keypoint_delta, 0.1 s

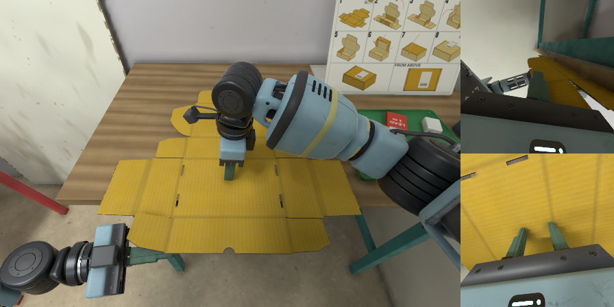R -3 416 310, -8 100 0, 1 0 100, 44. L -118 432 122, 98 13 16, -14 -15 98, 0. Base. Head 0 50. Camera 1251, 0 77 64, 100 0 0

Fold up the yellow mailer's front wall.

R500510501500499494500500503 L499475507500502500500502500 B500500500 E500500
